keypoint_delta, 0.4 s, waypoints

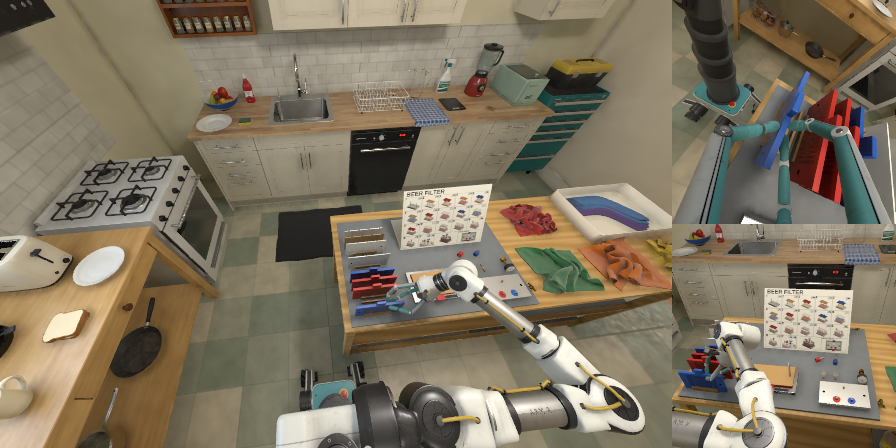R 207 882 285, -66 74 -8, -12 0 99, 14, tips 0 -14 200, 12 7 200, -11 7 200. Base. Camera 992, 0 79 61, 100 1 0

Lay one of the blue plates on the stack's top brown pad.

R499501500500499504501499495t500527488i469482484m531481483
